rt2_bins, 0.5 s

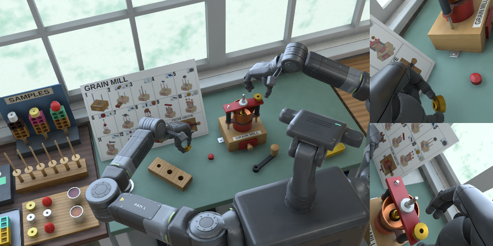R 550 -114 226, 0 0 -100, 79 61 0, 46, tips 15 17 125, 23 78 125, 6 78 125, -10 40 65, -21 39 59. L 529 163 52, -14 -13 -98, -70 71 0, 13, tips 15 -28 124, 15 -66 125, 6 -44 66, -10 -41 59, -22 -41 53. Base. Camera -461 348 1387, 63 -12 -77, -27 -96 -7

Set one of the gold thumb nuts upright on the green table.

0 128 128 128 128 128 128 134 128 128 128 128 128 128 128 128 128 128 128 128 128 128 128 120 128 121 81 173 152 255 127 128 128 128 128 128 128 128 128 128 128 128 128 128 128 128 128 128
